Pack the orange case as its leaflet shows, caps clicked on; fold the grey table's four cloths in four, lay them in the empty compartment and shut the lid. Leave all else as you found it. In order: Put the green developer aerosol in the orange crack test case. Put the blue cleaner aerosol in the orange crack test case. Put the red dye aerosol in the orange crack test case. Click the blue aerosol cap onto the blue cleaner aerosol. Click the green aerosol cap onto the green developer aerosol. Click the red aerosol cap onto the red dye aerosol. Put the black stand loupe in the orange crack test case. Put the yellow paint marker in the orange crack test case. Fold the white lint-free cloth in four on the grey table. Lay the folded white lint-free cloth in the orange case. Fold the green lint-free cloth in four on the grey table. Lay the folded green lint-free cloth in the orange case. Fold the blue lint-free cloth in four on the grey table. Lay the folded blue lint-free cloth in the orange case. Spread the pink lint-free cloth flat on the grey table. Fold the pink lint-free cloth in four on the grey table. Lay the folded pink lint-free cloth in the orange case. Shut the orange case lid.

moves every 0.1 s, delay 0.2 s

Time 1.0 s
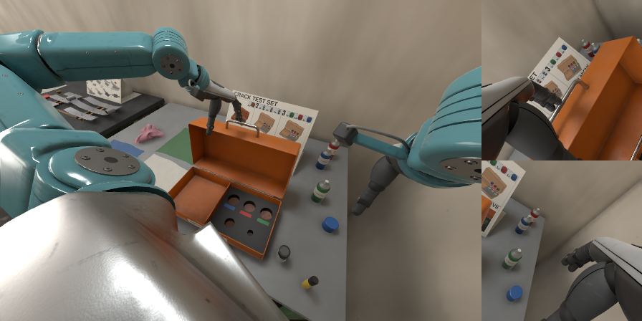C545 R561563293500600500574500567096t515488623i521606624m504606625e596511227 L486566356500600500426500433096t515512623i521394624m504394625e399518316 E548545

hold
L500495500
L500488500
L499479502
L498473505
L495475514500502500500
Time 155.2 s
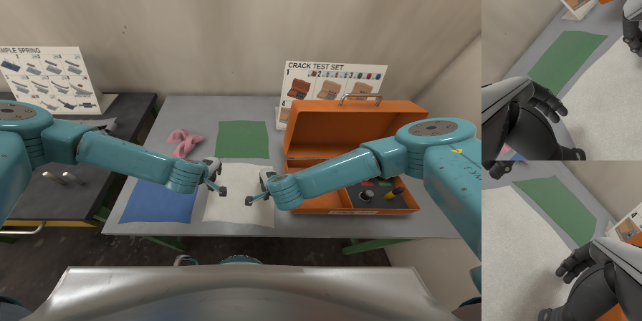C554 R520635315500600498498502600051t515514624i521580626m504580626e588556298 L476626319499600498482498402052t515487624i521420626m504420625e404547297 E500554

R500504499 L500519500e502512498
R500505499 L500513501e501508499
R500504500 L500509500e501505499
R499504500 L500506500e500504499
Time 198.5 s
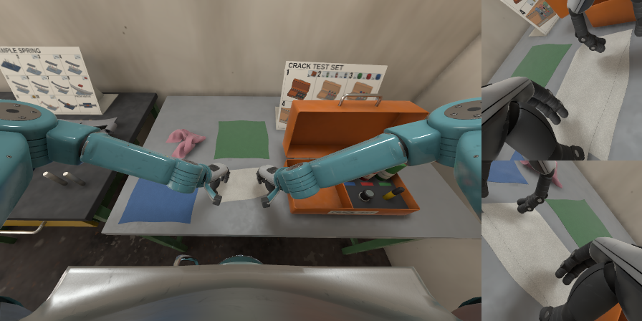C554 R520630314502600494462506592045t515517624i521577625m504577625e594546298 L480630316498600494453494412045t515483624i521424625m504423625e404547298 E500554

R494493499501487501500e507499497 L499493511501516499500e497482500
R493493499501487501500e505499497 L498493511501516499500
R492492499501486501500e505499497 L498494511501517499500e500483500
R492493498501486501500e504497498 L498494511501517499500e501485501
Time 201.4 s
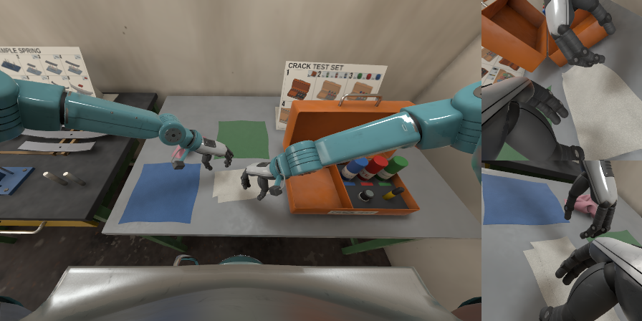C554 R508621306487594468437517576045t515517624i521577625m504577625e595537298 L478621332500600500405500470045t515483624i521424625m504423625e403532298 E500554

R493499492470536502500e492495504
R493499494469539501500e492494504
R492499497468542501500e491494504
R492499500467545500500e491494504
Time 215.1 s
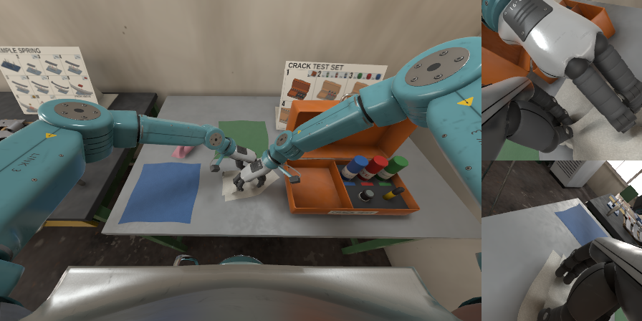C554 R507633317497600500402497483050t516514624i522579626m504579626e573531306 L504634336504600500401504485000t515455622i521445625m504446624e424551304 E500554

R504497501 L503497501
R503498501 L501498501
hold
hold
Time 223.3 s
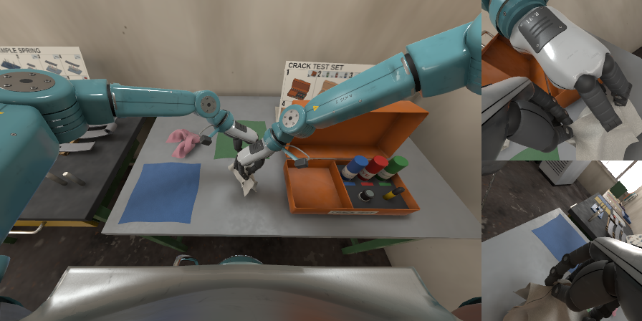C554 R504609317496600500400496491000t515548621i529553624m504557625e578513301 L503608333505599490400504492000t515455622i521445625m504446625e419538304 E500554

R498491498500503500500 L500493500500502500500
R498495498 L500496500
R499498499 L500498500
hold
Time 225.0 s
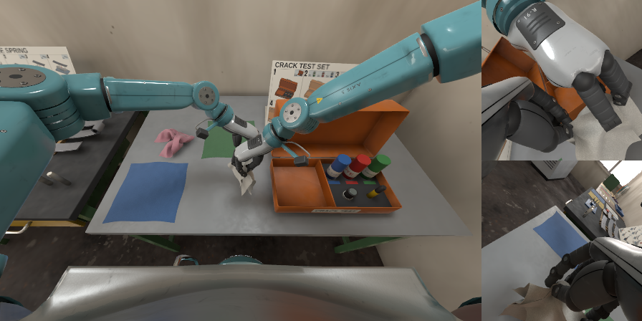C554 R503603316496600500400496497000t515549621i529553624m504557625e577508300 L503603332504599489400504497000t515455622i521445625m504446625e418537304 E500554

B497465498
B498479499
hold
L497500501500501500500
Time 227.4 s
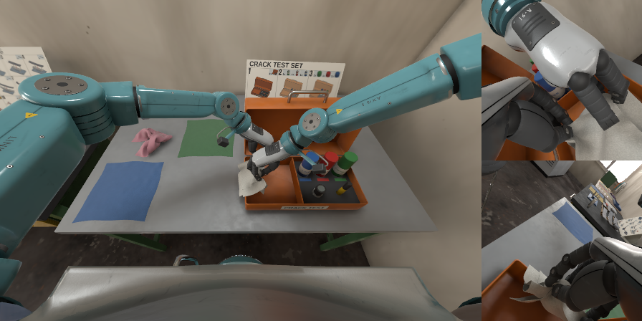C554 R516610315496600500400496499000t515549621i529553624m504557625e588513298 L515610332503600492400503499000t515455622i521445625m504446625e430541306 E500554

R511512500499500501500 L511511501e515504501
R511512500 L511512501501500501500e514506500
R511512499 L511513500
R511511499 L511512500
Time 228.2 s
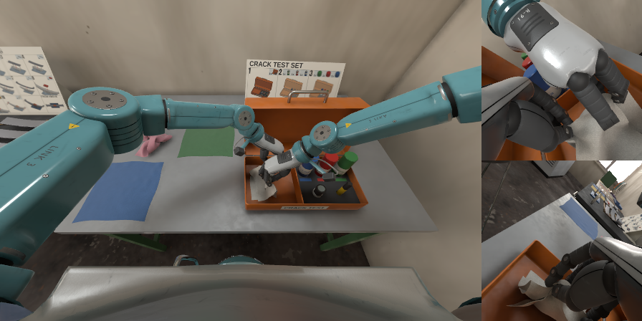C554 R525619315495600500400495499000t515549621i529553624m504557625e596522296 L525619332502600493400502499000t515455622i521445625m504446625e441547306 E500554

R511511500500500501500 L511512501
R511512500 L511512501500500501500e515515494
R512512499 L512512501e515517493
R512511499 L512512500e515517492
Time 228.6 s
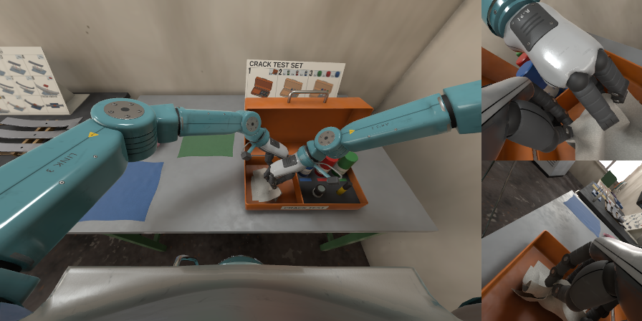C554 R530624316494600500400494499000t515549621i529553624m504557625e600526295 L530624332502600493400502499000t515455622i521445625m504446625e447552305 E500554

R511512499 L511512500e515516492
R511511500 L510511501e515513492
R510510499 L510510501e515511493
R508508500 L509507501e513509494
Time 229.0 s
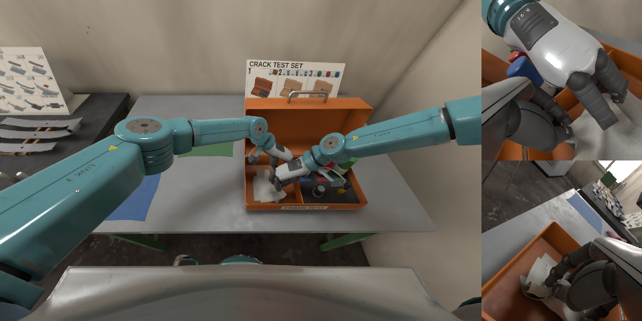C554 R535630316494600500400494499000t515549621i529553624m504557625e603531293 L535629332501600492400501499000t515454622i521445625m504446625e453559301 E500554

R506506500 L506506501e509507495
Le505503497
L501501500
hold
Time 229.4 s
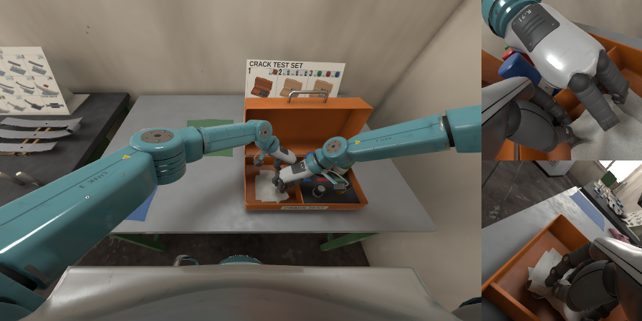C554 R538633316494600500400494499000t515549621i529553624m504557625e605534291 L538633332501600492400501499000t515454622i521445625m504446625e459563299 E500554

hold
hold
R498498499 L498498501
R496495499 L495495501
R493493499 L493492501e488500504
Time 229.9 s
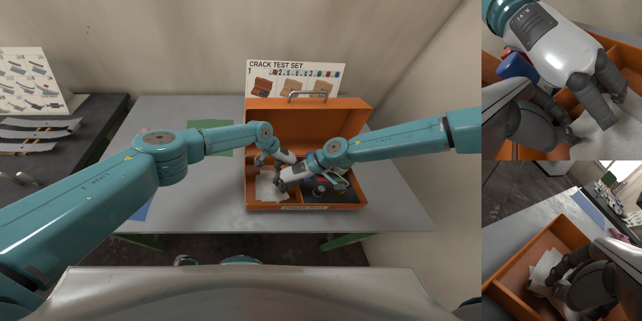C554 R539633316494600500400494499000t515549621i529553624m504557625e605535291 L539633332501600493400501499000t515454622i521445625m504446625e459563298 E500554

R490491500 L491490501e485501504
R489489500 L489489500
R489488500 L489488501
R489487499 L489488501
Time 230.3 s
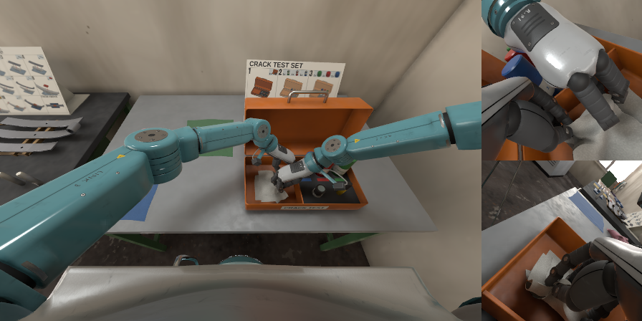C554 R536630315494600500400494499000t515549621i529552624m504557625e604532292 L536630332501600493400501499000t515454622i521445625m504446625e455563300 E500554

R489488499 L489488500
R488488499 L488488500
R488488499 L488488501
R488488500 L487488501
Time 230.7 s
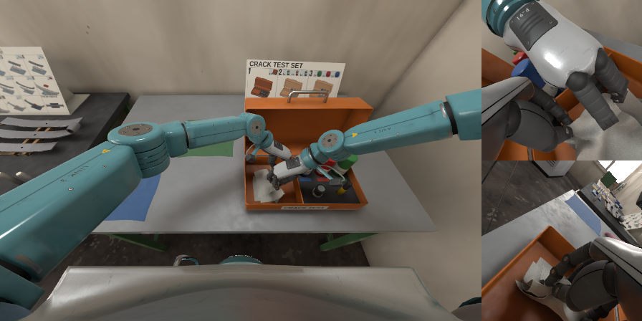C554 R532626316494600500400494499000t515549621i529552624m504558625e601528294 L532626332501600493400501499000t515454622i521445625m504446625e448561302 E500554

R488489499500500499500 L488489500
R487489499 L488489500500500499500
R487489499 L487489501
R487489499 L487489501
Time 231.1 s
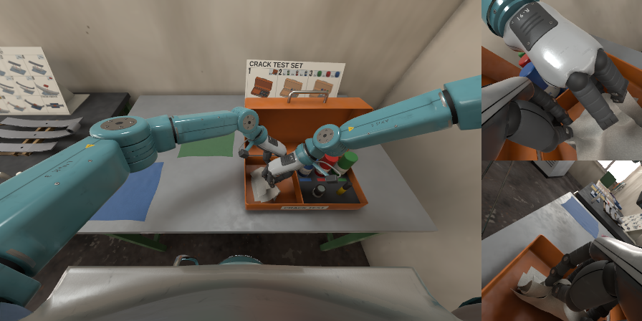C554 R527621315495600500400495499000t515549621i529552624m504558625e597523296 L527621332501600493400501499000t515454622i521445625m504446625e441558303 E500554

R487489499 L487489500
R487489499 L487489500
R487490499 L487490501
R487490500500500499500 L487490501500501499500
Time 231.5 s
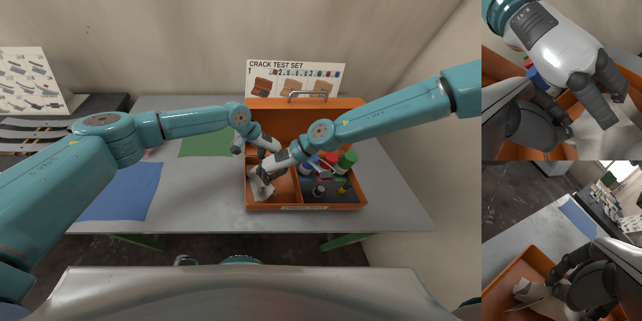C554 R522616315495600500400495499000t515549621i529552624m504558625e593519297 L521616332502600493400502499000t515454622i521445625m504446625e435556304 E500554

R487490499 L487490500e485492500
R487490499 L487490500
R488491499 L488491500
R491492499 L491493500500500500500
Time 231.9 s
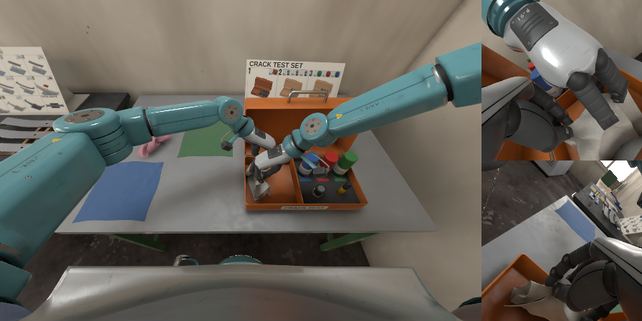C554 R517612315496600500400496499000t515549621i529552624m504558625e588514298 L516612332503600493400503500000t515454622i521445625m504446625e429554304 E500554

R493494500 L493495501
R496496500 L496497501
hold
R499499499 L500499500
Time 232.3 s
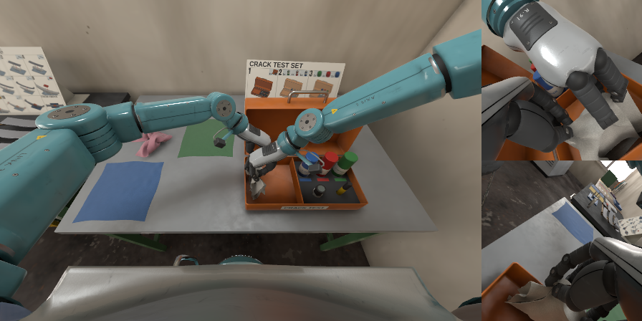C554 R513609315496600500400496499000t515549621i529552624m504558625e585512299 L512609332503600493400503500000t515454622i521445625m504446625e425552304 E500554

hold
hold
hold
hold
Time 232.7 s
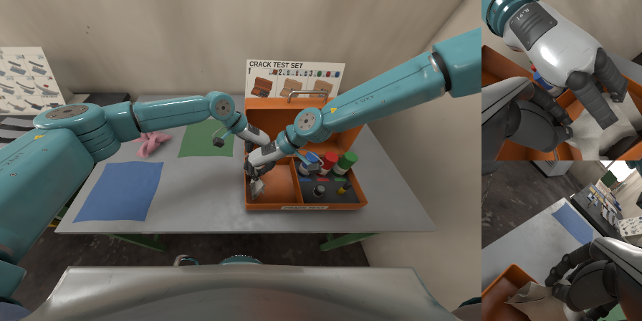C554 R512609315496600500400496499000t515549621i529552624m504558625e585512299 L512609332503600493400503500000t515454622i521445625m504446625e425552304 E500554

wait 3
R499503499 L500502501
R499506499 L499506501
R499509500 L499509500
R498511500 L499511500
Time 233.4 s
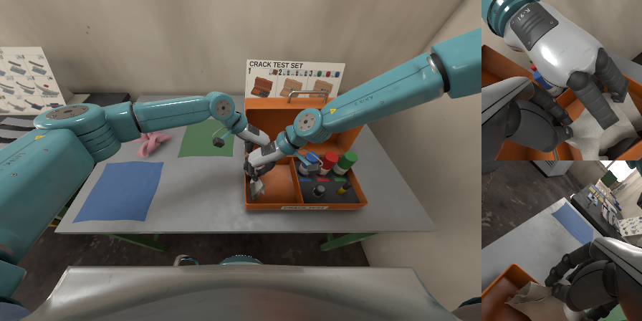C554 R512610315496600500400496499000t515549621i529552624m504558625e585512299 L512610332503600493400503500000t515454622i521445625m504446625e425552304 E500554

R499513499 L499513500
R500514499 L500515500
R502514499 L502515500
R503514500 L504515501
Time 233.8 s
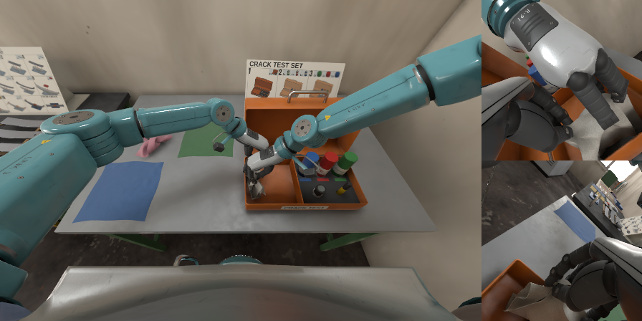C554 R512615315496600500400496499000t515549621i529552624m504558625e584516300 L512615332503600493400503500000t515454622i521445625m504446625e425555303 E500554

R505514500 L505514501
R506513499 L507513500
R508512499 L508512500
R510511500 L509511500
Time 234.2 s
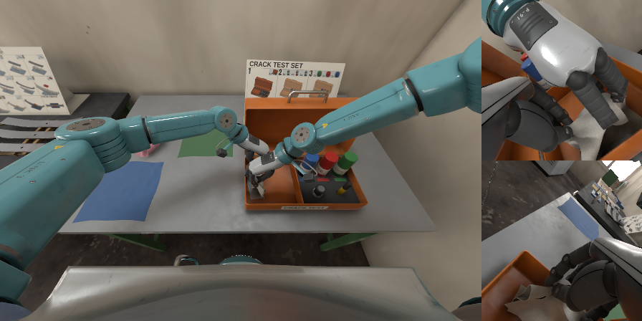C554 R514621315496600500400496499000t515549621i529552624m504558625e585521301 L513621332503600493400503500000t515454622i521445625m504446625e427559302 E500554

R511510499 L511510500
R512508499 L512509501
R513508499 L513508501
R513507499500500501500 L513507500500500501500e515499501
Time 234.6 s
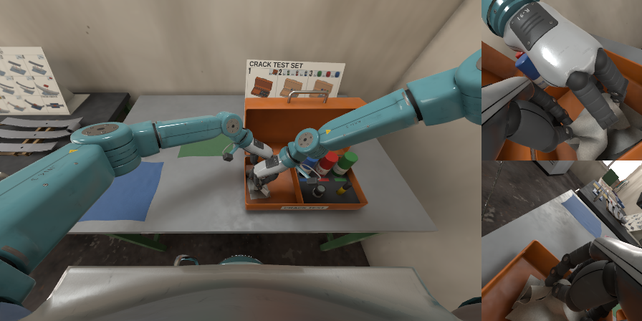C554 R518625315496600500400496499000t515549621i529552624m504558625e588525301 L518625332503600493400503500000t515454622i521445625m504446625e432561302 E500554

R513506500 L514506500
R514506500 L514506501
R514506500 L514506501
R514505499 L514505500
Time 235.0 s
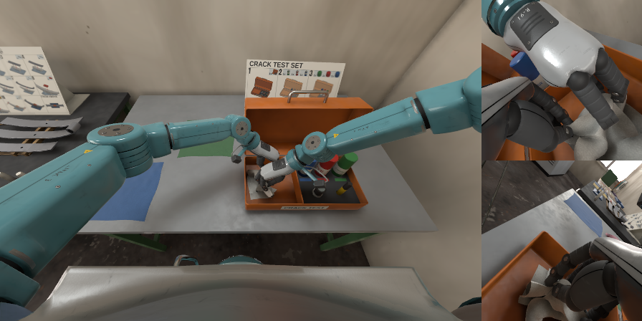C554 R523628315495600500400495499000t515549621i529552624m504558625e593528299 L523628332502600492400502500000t515454622i521445625m504446625e439562302 E500554

R514504499 L514504500501500501500
R515504499 L514504500
R515503500 L514503501
R515503500 L515502501
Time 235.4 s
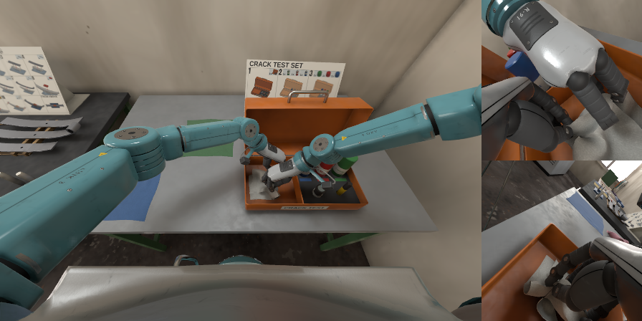C554 R529630315495600500400495499000t515549621i529552624m504558625e598530296 L529630332501600493400501500000t515454622i521445625m504446625e446563301 E500554

R515502500e515506490 L515502501
R515502499e514505490 L515502500
R514502499e512503491 L514502500
R513502499e508501494 L512502500
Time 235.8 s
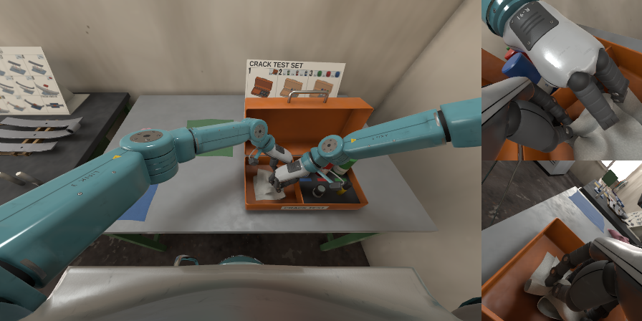C554 R535631316495600500400495499000t515549621i529552624m504558625e603532293 L535631332501600493400501500000t515454622i521445625m504446625e453564300 E500554

R510501500 L509502501
R508500500 L507501501
hold
L501500500
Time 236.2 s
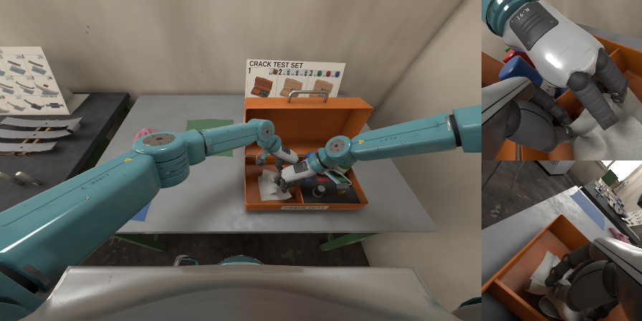C554 R540631315495600500400495499000t515549621i529552624m504558625e606533290 L540631332501600493400501500000t515454622i521445625m504446625e460564298 E500554

R500501500 L500500501
hold
hold
hold
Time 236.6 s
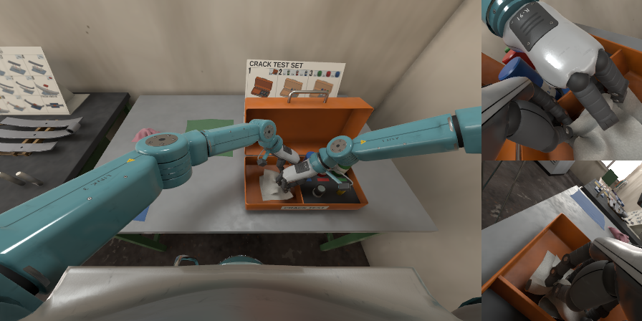C554 R541632315495600500400495499000t515549621i529552624m504558625e607533290 L541631332502600493400501500000t515454622i521445625m504446625e461564297 E500554

R496496499 L496497501
R493492500e501497499 L492493501500500499500
R489488500 L488489501
R486486499 L486486500
R483483499 L483483500
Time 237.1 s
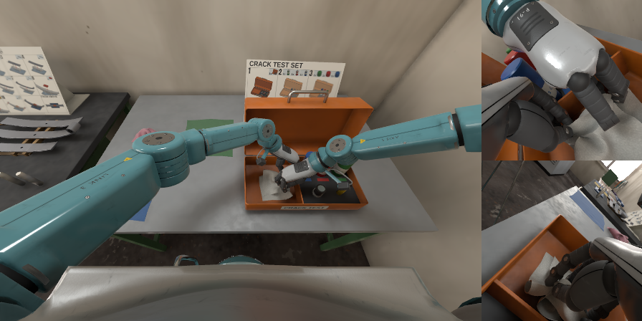C554 R540630316495600500400495499000t515549621i529552624m504558625e607533290 L540630332502600493400502500000t515454622i521445625m504446625e458564298 E500554

R483482499 L481481501
R482481499500500499500 L481481501500500499500e474487508
R482480500 L482481500
R483480499 L482481500
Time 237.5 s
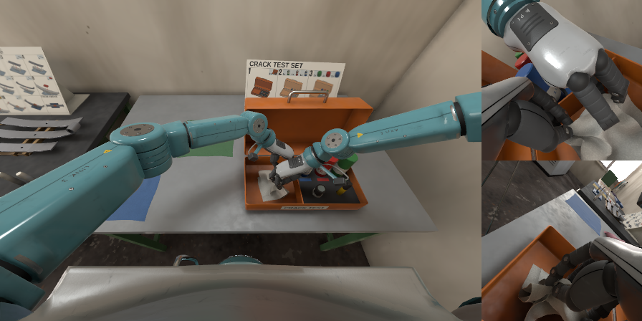C554 R533624315495600500400495499000t515549621i529552624m504558625e604527292 L533624332502600493400502500000t515454622i521445625m504446625e449561302 E500554

R483480499 L482480501
R483480499 L483480501
R483479500 L483480500
R484479499 L483480500
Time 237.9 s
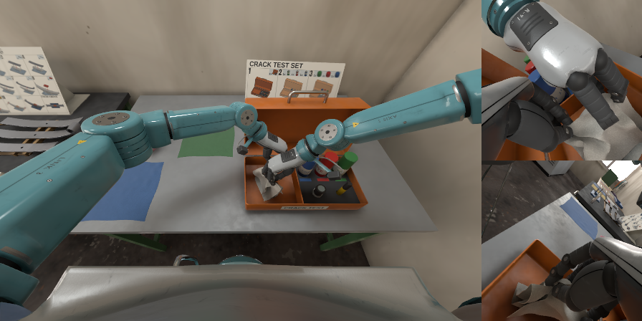C554 R526616315496600500400496499000t515549621i529552624m504558625e598519295 L526616332503600493400503499000t515454622i521445625m504446625e439556304 E500554

R484479499 L484479500
R484479499 L484479501
R484479500 L484479501
R484479499 L483480500
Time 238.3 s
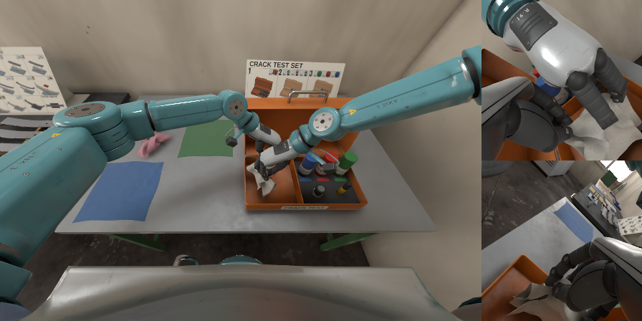C554 R520607315496600500400496499000t515549621i529552624m504558625e593512295 L519607332503600493400503499000t515454622i521445625m504446625e431551305 E500554

R483479499 L483480500e483487499
R482481499 L482481500e483486499
R480483499 L480483500
R478486500500500501500 L478487501500500501500
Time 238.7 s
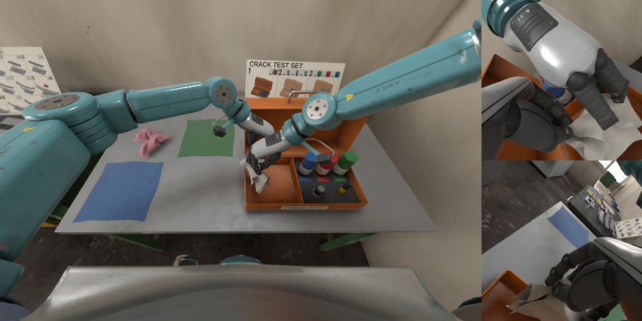C554 R513599315496600500400496499000t515549621i529552624m504558625e588505295 L513599332504600493400504499000t515454622i521445625m504446625e424547304 E500554

R476488500500500502500 L476489501500500502500
R475492499500500503500 L475492500500500503500
R475495499500500503500 L475496500500500503500
R475499499500500503500 L474500500500500503500
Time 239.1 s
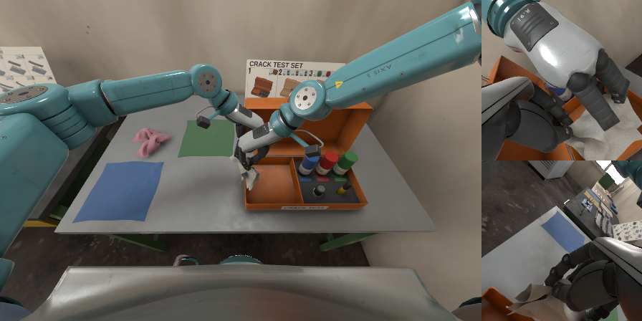C554 R504593315495600500400495499000t515549621i529552624m504558625e582502296 L504593332502600493400502499000t515454622i521445625m504446625e417543303 E500554

R475503500500500504500 L475504501500500504500
R479510500500500506500 L479510501500500506500
R484516499500500507500 L484516501500500507500
R491520499500500506500 L490520500500500506500e500500500
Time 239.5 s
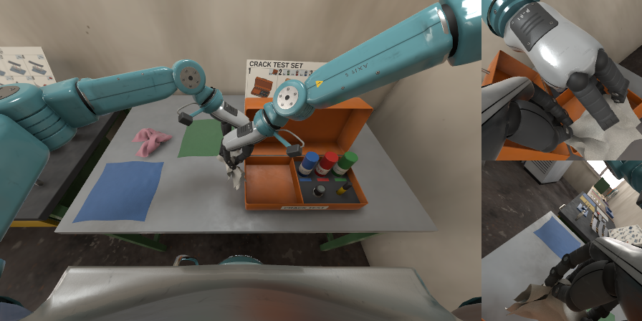C554 R494592315491600500400491499000t515549621i529552624m504558625e576503298 L494592332498600493400498499000t515454622i521445625m504446625e410542301 E500554

R495520499500500506500 L495521500500500505500
R498517499501500505500 L497518500500500505500
R499513500501500503500 L499514501500500504500
R499507499500500502500 L499508500
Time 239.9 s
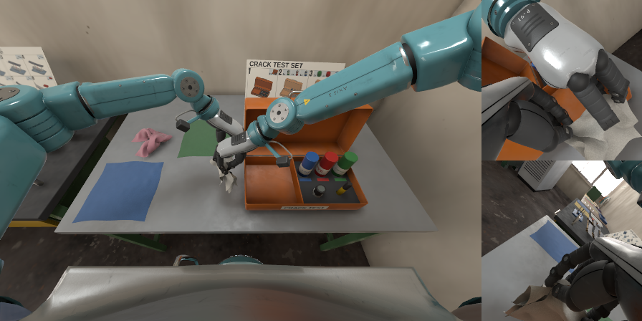C554 R489600315482598499402482499000t515549621i529552624m504558625e576514302 L489600331490599493401490499000t515454622i521445625m504446625e409543301 E500554

hold
R500500499
hold
R500500500
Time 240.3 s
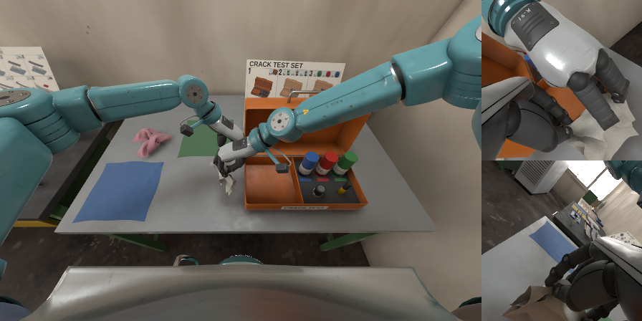C554 R489603315479598500402479500000t515549621i529552624m504558625e578519303 L488603331487599493401486499000t515454622i521445625m504446625e411544301 E500554

hold
hold
hold
hold
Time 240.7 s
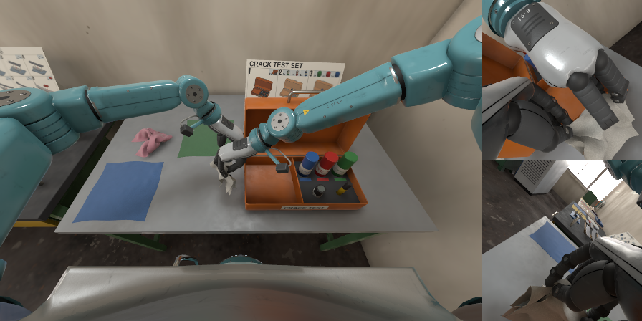C554 R489603315479598500402479500000t515549621i529552624m504558625e578520303 L488603331487599493401486499000t515454622i521445625m504446625e411544301 E500554

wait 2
R503500499 L503501501
R506501499 L506502501500500501500
R509502500500500501500 L510503500
R512503499500500502500 L512503500501500502500
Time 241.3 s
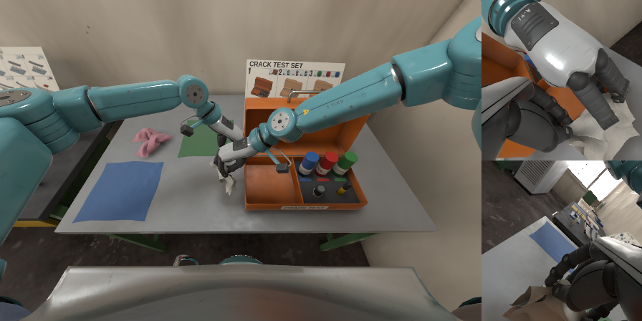C554 R489604315479598500402479500000t515549621i529552624m504558625e579520303 L489603332487599493401486499000t515454622i521445625m504446625e411544301 E500554

R514503499500500502500 L514504500
R515504499500499502500 L515504501500500502500
R516505499500499502500 L515505501500500502500
R516505499500500502500 L515505500500500502500
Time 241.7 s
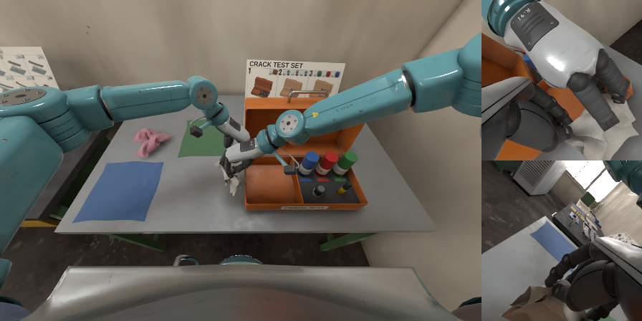C554 R494605315477597500403477500000t515549621i529552624m504558625e584522302 L494604332484599493401484499000t515454622i521445625m504446625e416544303 E500554

R515505499 L514506500500500502500
R514507499500500501500 L514508500
R514509500 L513509500501501501500
R513509500500500501500 L512510501
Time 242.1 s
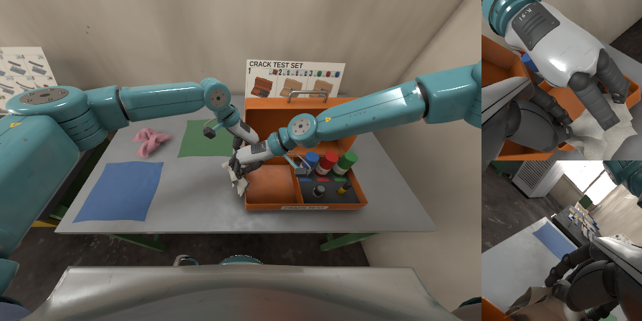C554 R500607315475597500403475499000t515549621i529552624m504558625e592526299 L500606332482598492402482499000t515454622i521445625m504446625e423545305 E500554

R512510499e512514494 L512510501500500501500
R512511499 L512511500
R513511500 L512511500
R513510500 L511511501
